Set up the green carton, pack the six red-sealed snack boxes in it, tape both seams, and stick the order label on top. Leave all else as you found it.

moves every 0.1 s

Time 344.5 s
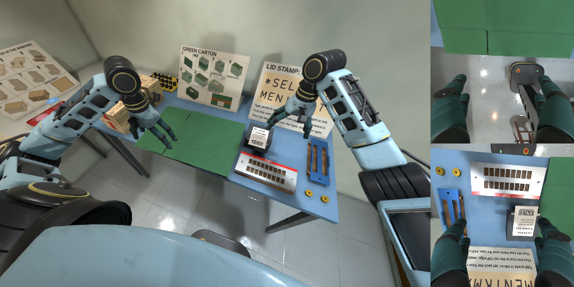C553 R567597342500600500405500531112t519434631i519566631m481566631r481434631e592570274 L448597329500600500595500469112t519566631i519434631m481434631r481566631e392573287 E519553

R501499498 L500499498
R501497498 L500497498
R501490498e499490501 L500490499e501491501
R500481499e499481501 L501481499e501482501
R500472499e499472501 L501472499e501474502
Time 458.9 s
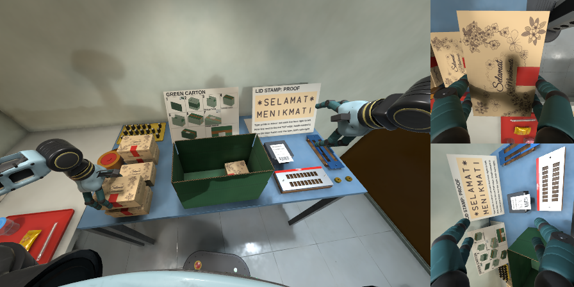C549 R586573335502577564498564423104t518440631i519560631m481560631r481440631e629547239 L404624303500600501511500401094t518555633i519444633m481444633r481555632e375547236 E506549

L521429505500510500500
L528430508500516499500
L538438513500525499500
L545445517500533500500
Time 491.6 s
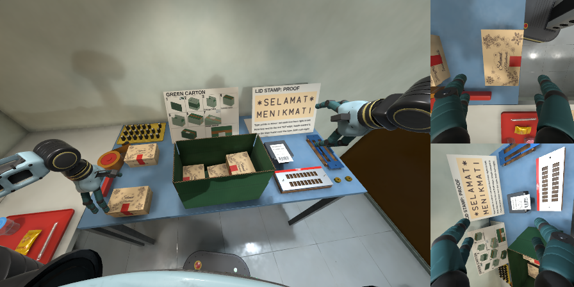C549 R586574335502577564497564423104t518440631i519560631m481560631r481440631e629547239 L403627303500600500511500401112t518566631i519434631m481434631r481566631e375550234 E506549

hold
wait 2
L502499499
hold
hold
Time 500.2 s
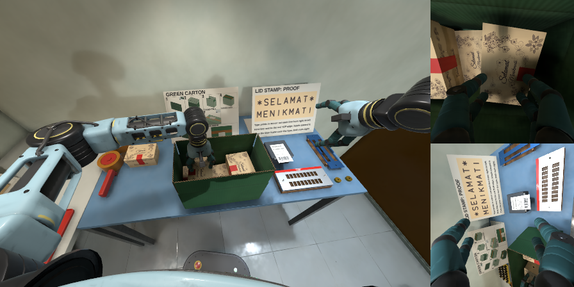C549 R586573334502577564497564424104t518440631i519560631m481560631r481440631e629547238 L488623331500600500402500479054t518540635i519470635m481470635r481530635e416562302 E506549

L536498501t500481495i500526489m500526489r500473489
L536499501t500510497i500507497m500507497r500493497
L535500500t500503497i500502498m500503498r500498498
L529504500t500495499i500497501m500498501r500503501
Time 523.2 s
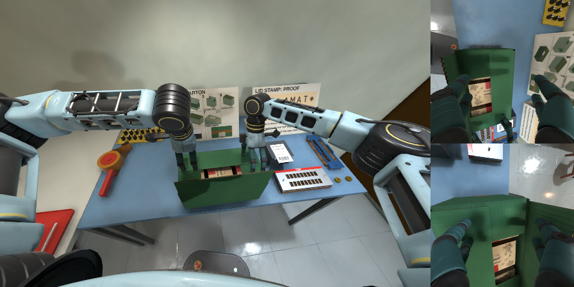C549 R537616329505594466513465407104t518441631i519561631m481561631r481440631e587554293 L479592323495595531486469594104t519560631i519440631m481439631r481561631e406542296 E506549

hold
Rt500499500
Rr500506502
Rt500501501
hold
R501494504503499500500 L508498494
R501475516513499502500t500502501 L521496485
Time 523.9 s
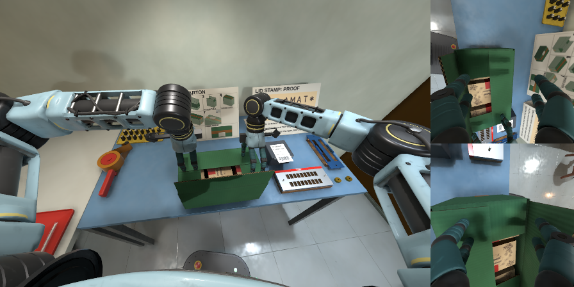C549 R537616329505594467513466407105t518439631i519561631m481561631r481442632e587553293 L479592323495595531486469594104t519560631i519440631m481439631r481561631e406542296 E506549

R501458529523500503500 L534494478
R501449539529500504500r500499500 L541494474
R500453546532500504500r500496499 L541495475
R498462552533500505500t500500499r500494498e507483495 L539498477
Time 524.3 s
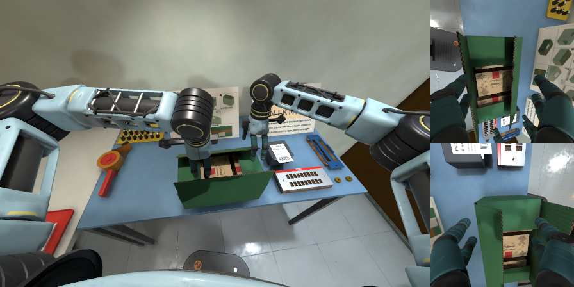C549 R536602341501600495514495401104t518440632i519561631m481560631r481445633e591546291 L491590316495595531486469594104t519560631i519440631m481439631r481561631e417540302 E506549

R497478553532500504500e504491497 L533502483
R497494548529500504500e504499498 L527507489
R498513534524500503500e507507497 L519514495
R499532516518500503500 L511519500
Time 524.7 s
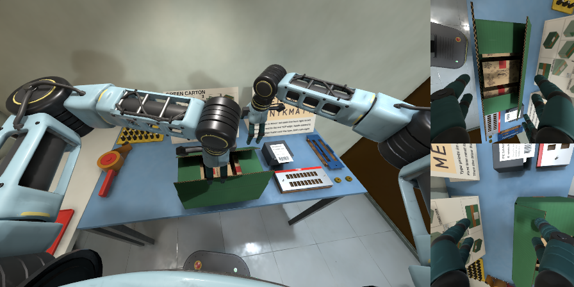C549 R535599358496596527513527405104t518440631i519561631m481560631r481440631e592545290 L501592312495595531486469594104t519560631i519440631m481439631r481561631e428540305 E506549

R500545502514500502500 L504523503
R501553493511500502500 L500525505
R501546492509500501500 L497522512
R500531493 L496517523
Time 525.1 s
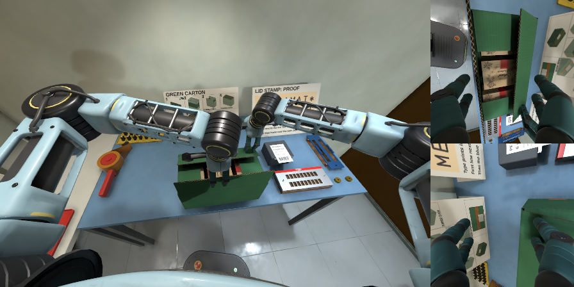C549 R535613359495591540513540409102t518440631i519559631m481559631r481440631e596551288 L502600314495595531486469594104t519560631i519440631m481439631r481561631e429544306 E506549

R500517496 L495513533
L494515537
Rm500502500 L494521536m500503501
Ri500504499 L494529532i500506502
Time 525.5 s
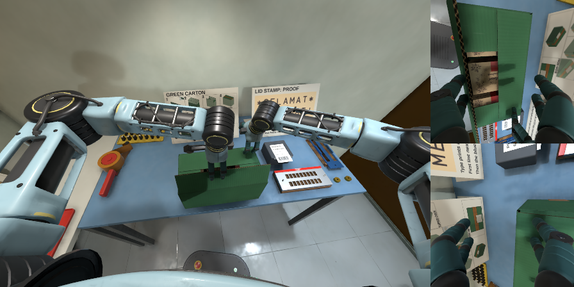C549 R535616359494591542513542410100t518440631i519557632m481557632r481440631e597553289 L500605325495595529486470594111t519560631i519433629m481433629r481561631e427547307 E506549

Ri500505499m500505499 L496536526i500509503m500509503e501514501
Ri500506499 L496542520i500511504m500510504e502515501
Ri500507498m500506499 L497538513i500510504m500510504
L498526507i500509503m500509503
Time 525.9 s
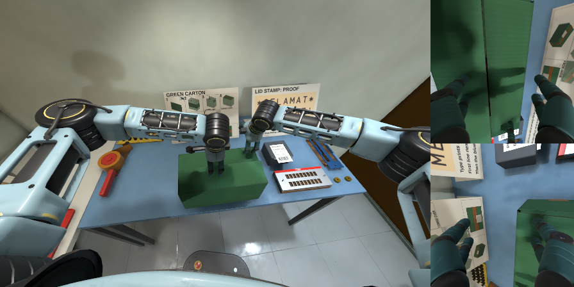C549 R535616359494591541513541410101t518440631i519558632m481558631r481440631e597553289 L499616332495596529486471595106t519560631i519438631m481438631r481561631e427552307 E506549

Ri500507498m500506499
Li500508502m500509502
R500496501i500507498m500507498 L499496499i500508502m500509502
R500477502e502487499 L500477494m500509502e500497501
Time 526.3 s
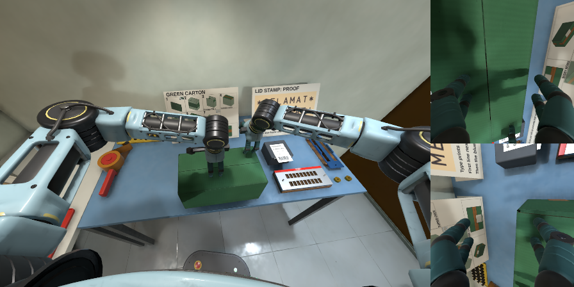C549 R535615359494591541513541410102t518440631i519559631m481558632r481440631e597553289 L499617332496596528486472595104t519560631i519440631m481439631r481561631e427552307 E506549

R500457502m500508498e502486499 L501457488m500508502e499480499
R500443500i500505499e502474497 L502443482e499473499
R500437498i500503500m500502500e501473497 L502438479i500503501m500503501e502468498
R500435498i500497501m500497501e498471498 L503437478i500499500m500499500e502469497
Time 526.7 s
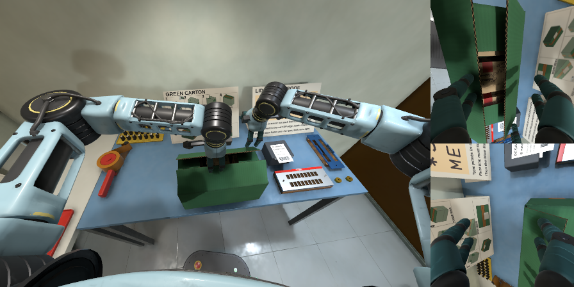C549 R535600359494591542512543410109t518440631i519565630m481565630r481440631e598546287 L500602327496595530486469594098t519560631i519446633m481446633r481561631e426545305 E506549

R499448498i500495501m500495501e497479499 L502448482i500495499m500495499
R499468499i500495501e497488500 L501467489m500494499
Re498494500 Li500495499m500495499
L500495498i500497499m500497499
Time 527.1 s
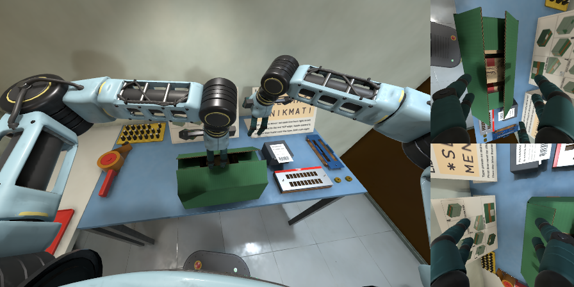C549 R535587359494590542512543410104t518440631i519561631m481560631r481440631e597540287 L500589323495595531486469594102t519560631i519441632m481442632r481561631e426539305 E506549

hold
hold
hold
hold
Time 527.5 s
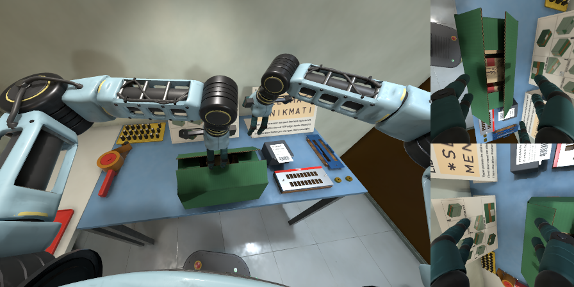C549 R535586359494590542512543410104t518440631i519560631m481560631r481440631e597540286 L500588323495595531486469594104t519560631i519440631m481440631r481561631e427538305 E506549

R499499499 L499499498
R499500499
L499499498
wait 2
R497497502499511504500t500502500i500498500m500499500r500501500 L492494505503503500500i500501500m500501500r500499500
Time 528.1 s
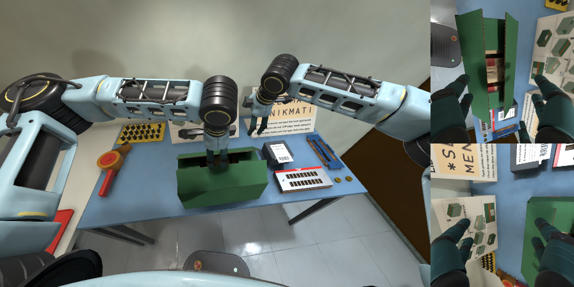C549 R535586359494590542512543410104t518440631i519560631m481560631r481440631e597540286 L500588323495595531486469594104t519560631i519440631m481440631r481561631e426538304 E506549

R495494505498523507500t500506502i500491502m500492502r500508502 L485489512505506499500t500496501i500507502m500507502r500493502
R493492507498532510500t500504500i500495500m500495500r500504500 L479484518507509499500t500498500i500503500m500502500r500497500
R492491508498536511500t500507501i500490502m500490502r500510502 L476483520508510499500t500494501i500509502m500509502r500491502
R493491509498537511500t500503499i500498499m500498499r500502499 L476482521509510499500t500499499i500500499m500500499r500500499
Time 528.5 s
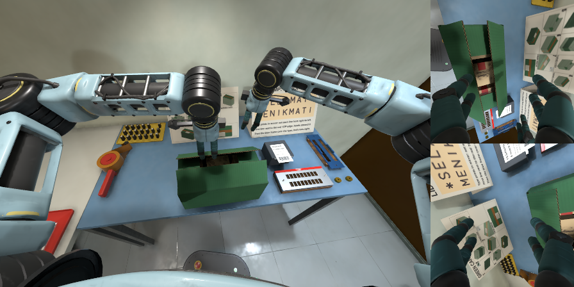C549 R533584361499591541476539411090t518447632i519553632m481553632r481447632e593539289 L494583329500592538495462592094t519556632i519445632m481446632r481555632e419537302 E506549

R494491509499537511500t500503500i500496500m500496500r500504500 L477482521509510499500t500496501i500506501m500507501r500494501
R495491509499536511500t500510501i500484501m500485501r500515501 L477482521508509499500t500500499i500498498m500498498r500501498
R494491508500536510500t500504500i500497499m500497499r500502499e479494508 L477482520508510499500t500495501i500507501m500507501r500493501
R494491508500536510500i500499499m500498499r500501499 L477482520508509499500t500500499i500499499m500498499r500501499
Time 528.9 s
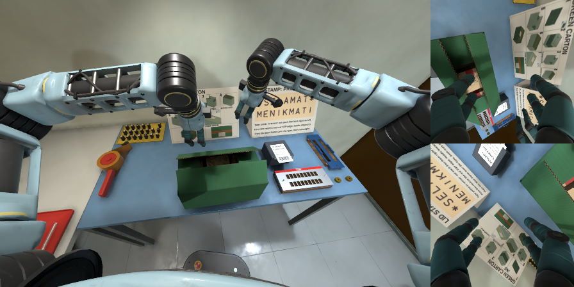C549 R531582364504592538438532429075t519454632i519544632m481545632r481455632e587538291 L486577336506588546505454588089t519553632i519448632m481448632r481552632e410538297 E506549

R493491508501537510500t500503499i500496499m500496499r500504499 L477482520509510499500t500495501i500508501m500508501r500493501
R494491508501537510500t500513499i500482499m500482499r500518499 L477482520509510499500t500500499i500498499m500498499r500502499
R494491508501537511500t500504500i500497500m500497500r500503500 L477482521509510499500t500497500i500505500m500506500r500494500
R495491508502537510500t500504500i500495500m500495500r500505500 L477482521509509499500t500501499i500497499m500497499r500502499
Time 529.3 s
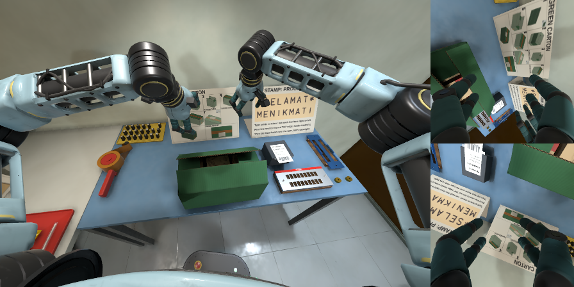C549 R530579368509593536411523462060t519460631i519537632m481537632r481462632e580537294 L479572344513584554514445582084t519551632i519451632m481451632r481549632e401539292 E506549

R495492508502537510500t500498500i500505499m500504499r500496499 L477482521509509499500t500497500i500506500m500506500r500494500
R495492508503536510500 L478482521509509499500t500501499i500498499m500498499r500502499
R494491509503536510500t500501500i500499500m500499500r500501500e474496503 L478482521509510499500t500496500i500505500m500505500r500495500
R495491508503536510500t500505500i500492500m500493500r500507500e472495504 L478482520508510498500t500500499i500498499m500498499r500502499
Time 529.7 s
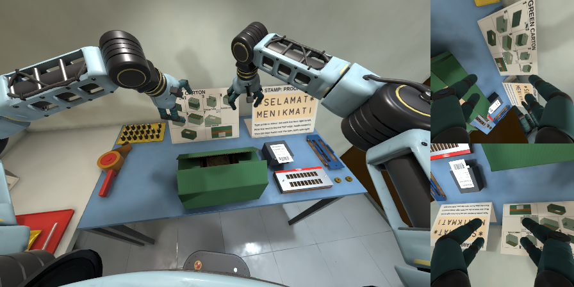C549 R528576371513593533401513503063t519460631i519539631m481539631r481461631e572537295 L472566351520578560522437575081t519550631i519452632m481453632r481547631e395540286 E506549

R495491508503537510500i500496500m500496500r500504500 L477482520508510498500t500499500i500500499m500500499r500500499
R495491508504537509500t500507499i500490499m500489499r500511499 L477482520508510498500m500498500r500502500
R495492508504535509500t500501500i500499500m500499500r500501500 L479483520509509499500t500499500m500499500
R497494505503525506500i500501500m500501500r500499500 L485488514
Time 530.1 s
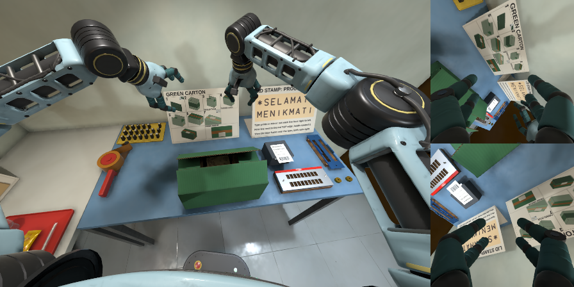C549 R526573374516594530410502543051t519466631i519532631m481532631r481468631e563535296 L464560358528572563529431566081t519549631i519452631m481451631r481549631e390542281 E506549

L492493507504503500500
Rm500503500
hold
hold
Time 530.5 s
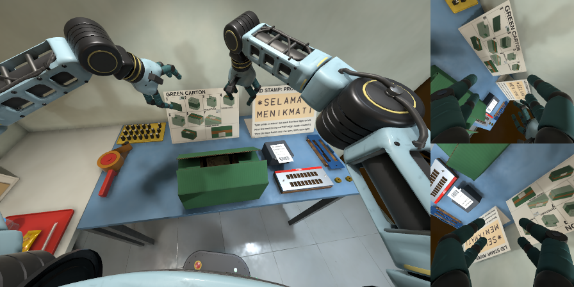C549 R526573374517594530413500549054t519464631i519535631m481535631r481465631e560535296 L463559359529571564530429564080t519548631i519452631m481451631r481549631e389543279 E506549

hold
hold
hold
L503499498
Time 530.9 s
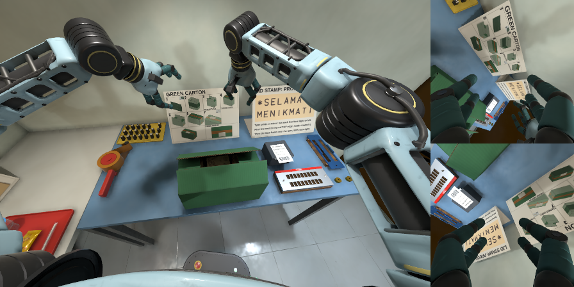C549 R526573374517594530413500549055t519464631i519535631m481535631r481465631e560535296 L463559359529571565530429564080t519548631i519452631m481451631r481549631e389543279 E506549

hold
hold
hold
hold
B500501501
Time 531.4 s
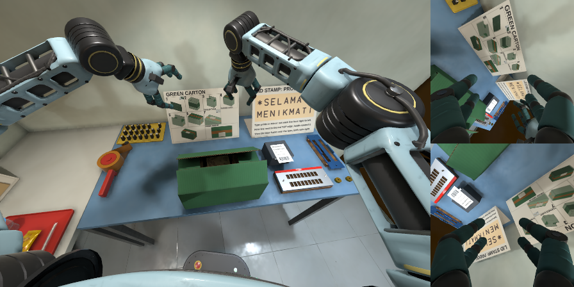C549 R526573374517594530413500549055t519464631i519535631m481535631r481465631e560535296 L463559359529571565530429564080t519548631i519452631m481451631r481549631e389543279 E506549

B499504507
B498511518
B497520532
B495528545
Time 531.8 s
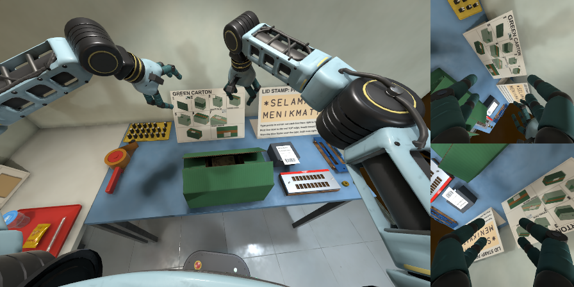C549 R525573374516594530413499549055t519464631i519535631m481535631r481465631e558535296 L463559359529571565530429564080t519548631i519452631m481451631r481549631e387543279 E506549

B493534556
L495500499 B491540565
B490545572
B490548577
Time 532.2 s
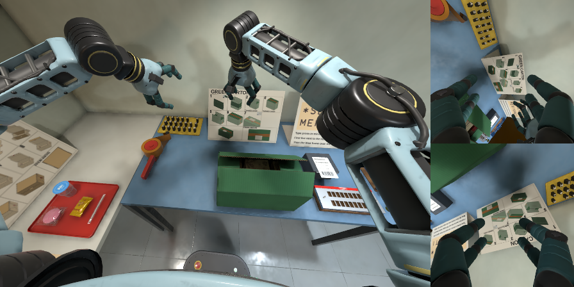C549 R525573374517594530413500549055t519464631i519535631m481535631r481465631e560535295 L463559359529571565530429564080t519548631i519452631m481451631r481549631e388542279 E506549

B489549580
B489548580
B489547578
B490544573
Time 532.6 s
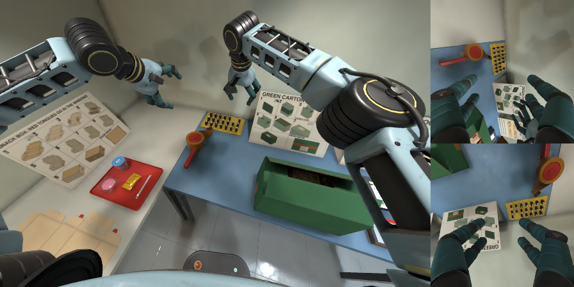C549 R526573374517594530413500549055t519464631i519535631m481535631r481465631e561535295 L463559359529571564530429564080t519548631i519452631m481451631r481549631e389542279 E506549

R504499497 B492540565
B493534555
B495527544
B496519532
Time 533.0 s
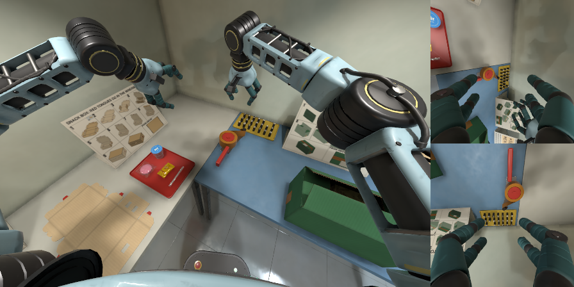C549 R526573374517594530413500549055t519464631i519535631m481535631r481465631e562535296 L464559359529571565530429564080t519548631i519452631m481451631r481549631e391542280 E506549

B498511518
hold
hold
hold
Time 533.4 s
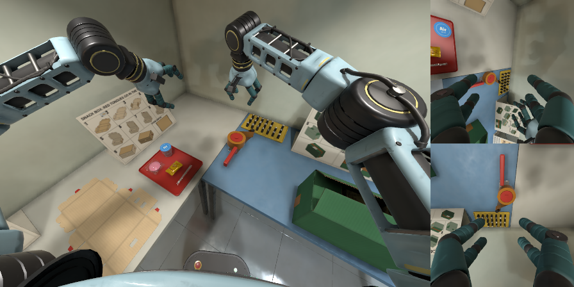C549 R526573375517594530413500549055t519464631i519535631m481535631r481465631e561535296 L464559359529571565530429564080t519548631i519452631m481451631r481549631e390542280 E506549

hold
hold
hold
R501503498e498505500 L501503498e501504502
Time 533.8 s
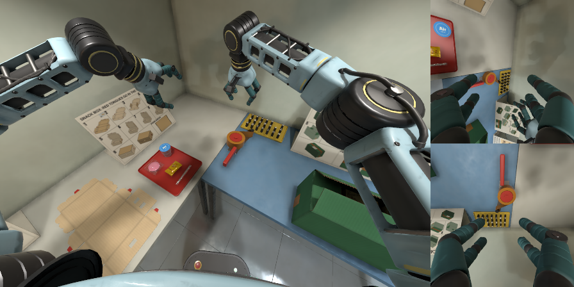C549 R526573374517594530413500549055t519464631i519535631m481535631r481465631e560535296 L463559359529571565530429564080t519548631i519452631m481451631r481549631e389543279 E506549

R503511498e498512500 L503510499e501511502
R503521498e498522500 L503520499e501521502
R502529498e498529500 L501529499e500528501
R501534499e499533501 L500534499e500532500
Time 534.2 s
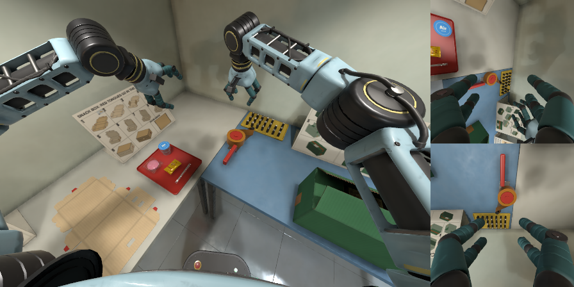C549 R526573374517594530413500549055t519464631i519535631m481535631r481465631e560535296 L463559359529571565530429564080t519548631i519452631m481451631r481549631e389543280 E506549

R500533498e499532501 L500533499e500531500
R501531498e499531501 L501531498e501530501
R501528498e498529500 L502528498e501528501
R502526498e497528500 L502525498e501527501
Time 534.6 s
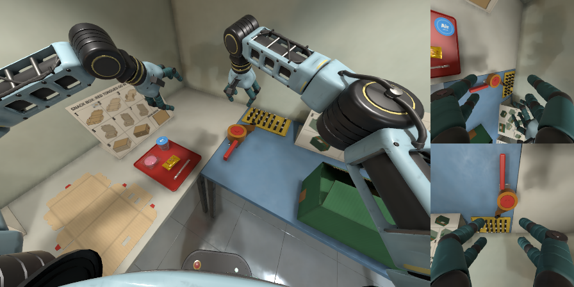C549 R526575374517594530413500549055t519464631i519535631m481535631r481465631e561536296 L463561359529571565530429564080t519548631i519452631m481451631r481549631e389543279 E506549

R501521498e495526499 L501520499e502526502
R501513498 L501512499
hold
L501500498
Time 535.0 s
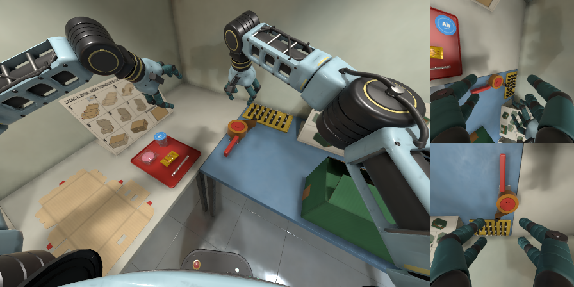C549 R526573374517594530413500549055t519464631i519535631m481535631r481465631e560535296 L463559359529571564530429564080t519548631i519452631m481451631r481549631e389542280 E506549

hold
hold
hold
R501522498i500499500m500499500r500501500
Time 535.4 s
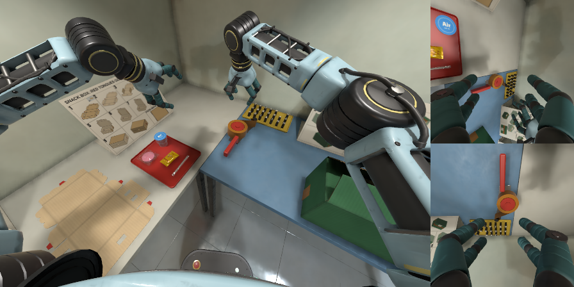C549 R526573375517594530413500549055t519464631i519535631m481535631r481465631e560535296 L463559359529571565530429564080t519548631i519452631m481451631r481549631e389542280 E506549

R501545498t500505499i500493499m500493499r500507499
R501564498t500503500i500497500m500497500r500503500
R501569498t500507499i500490499m500490499r500510499
R500568497t500500501i500500501m500500501r500501500
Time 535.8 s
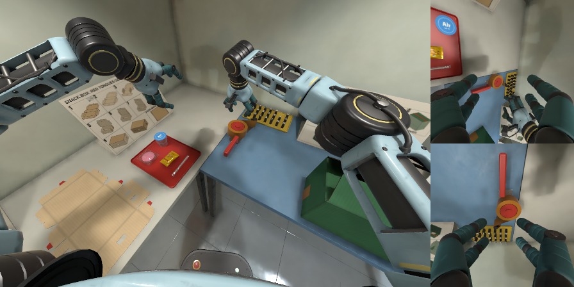C549 R526590375517594530413500549046t519468631i519530631m481531631r481469631e563543297 L463559359529571565530429564080t519548631i519452631m481451631r481549631e389542280 E506549

R500566497t500506499i500491499m500490499r500510499e501528502
R500562497t500499501i500503501m500503501r500497501e498528501
R500559498i500503500e495527500
R501556498e494528499
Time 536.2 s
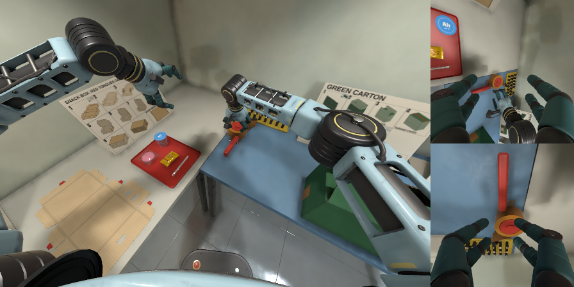C549 R525611374517594530413500549042t519470631i519528631m481528631r481472631e564553298 L463559359529571565530429564080t519548631i519452631m481451631r481549631e389542280 E506549

R501554498t500499500m500503500r500497500
R501548498
R501543498
R501536498
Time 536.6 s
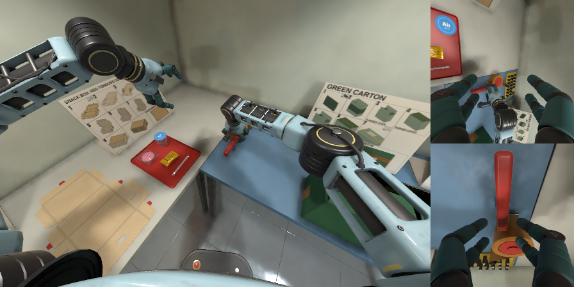C549 R525628374517594530413500549046t519469631i519531631m481531631r481469631e561561297 L463559359529571565530429564080t519548631i519452631m481451631r481549631e389542280 E506549

R501529498
R500519498
hold
hold
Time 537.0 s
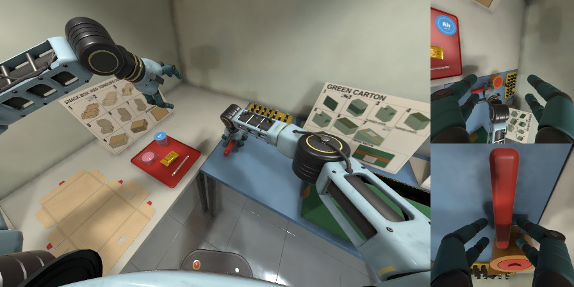C549 R525636374517594530413500549046t519469631i519531631m481531631r481469631e559565296 L463559359529571565530429564080t519548631i519452631m481451631r481549631e389542280 E506549

hold
hold
Rt500512500i500488500m500488500r500512500
Rt500506499i500492499m500492499r500509499
Rt500504500i500496500m500496500r500504500
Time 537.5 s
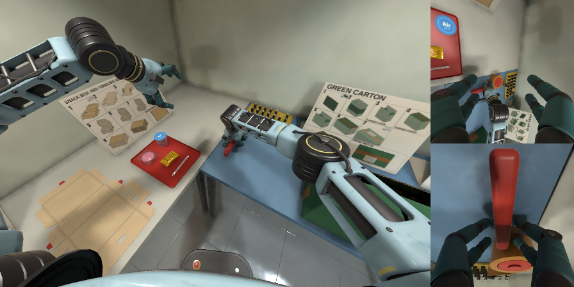C549 R525636374517594530413500549033t519476631i519525631m481525631r481475631e559565296 L463559359529571565530429564080t519548631i519452631m481451631r481549631e389542280 E506549

Rt500504500i500495500m500495500r500505500
hold
hold
Rt500506498i500491498m500491498r500509498
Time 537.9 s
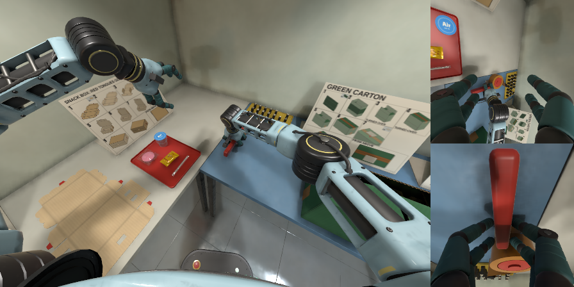C549 R525636374517594530413500549025t519479631i519521631m481521631r481479631e559565296 L463559359529571565530429564080t519548631i519452631m481451631r481549631e389542280 E506549

Rt500513495i500481493m500480493r500520493
Rt500505500i500496500m500495500r500505500
Rt500501500i500497499m500497499r500504499
Rt500508497i500485494m500485494r500516493
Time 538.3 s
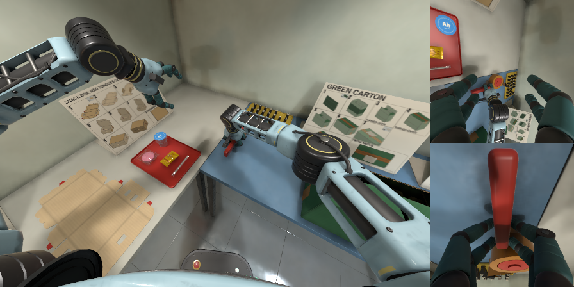C549 R525636374517594530413500549019t519483631i519518631m481517631r481482631e559565296 L463559359529571565530429564080t519548631i519452631m481451631r481549631e389542280 E506549

Rt500517492i500472486m500472486r500528485
Rt500519491i500469484m500469483r500532483
Ri500470484r500531483
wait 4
R502498498
hold
hold
